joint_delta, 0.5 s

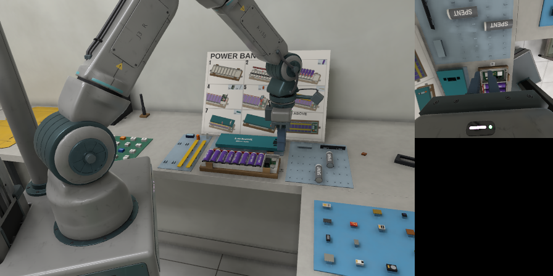R joints -31 38 -11 102 10 41 43, 537 200 67, 0 0 -100, -47 -88 0, 17. Torso joints 526. Base. Camera 221 -529 501, 13 88 -46, 98 -19 -8

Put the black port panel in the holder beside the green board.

R554679504137500683498499 B500500500
